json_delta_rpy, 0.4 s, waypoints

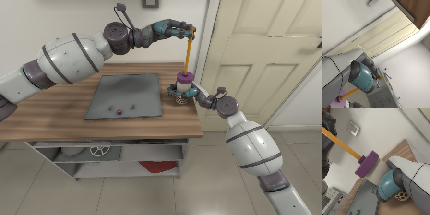R 730 163 58, -35 93 -12, 94 35 -1, 0, tips 29 49 148, 30 68 150, 6 58 148. L 753 119 311, -17 -98 4, -98 17 3, 5, tips 22 -44 152, 30 -69 155, 6 -70 154. Camera 229 27 485, 65 24 -72, 34 -94 0

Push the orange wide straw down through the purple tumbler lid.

{"right": {"position": {"x": 0.8, "y": 0.4, "z": -0.8}, "rotation": {"roll": 0.2, "pitch": 0.4, "yaw": -0.1}, "thumb": {"thumb_x": 3.4, "thumb_y": 21.4, "thumb_z": -8.4}, "index": {"index_x": -0.5, "index_y": -14.2, "index_z": -5.1}, "middle": {"middle_x": 0.0, "middle_y": 0.0, "middle_z": -0.1}}, "left": {"position": {"x": 0.2, "y": -0.4, "z": -59.0}, "rotation": {"roll": 0.1, "pitch": 0.2, "yaw": -0.1}, "grip": 0.00, "thumb": {"thumb_x": 1.4, "thumb_y": -18.5, "thumb_z": -6.6}, "index": {"index_x": -0.5, "index_y": 13.3, "index_z": -5.0}, "middle": {"middle_x": 0.3, "middle_y": 5.7, "middle_z": -2.5}}}
